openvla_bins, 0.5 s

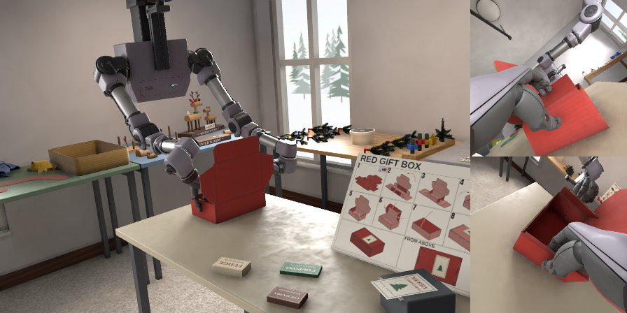R -119 190 1680, 4 98 19, 77 -15 61, 3, tips 15 38 124, 21 57 125, 5 56 124, -12 43 56, -28 40 50. L 54 103 1809, -55 73 -40, 49 67 56, 56, tips 15 -12 124, 24 -83 125, 5 -84 125, -11 -40 66, -27 -38 60. Base. Camera 1366, -9 -97 -23

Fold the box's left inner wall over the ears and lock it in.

128 128 128 128 128 128 0 128 128 128 128 128 128 128 128 128 128 128 128 128 128 128 120 131 122 169 134 84 142 128 128 128 128 129 128 128 130 128 128 128 128 128 128 128 128 128 128
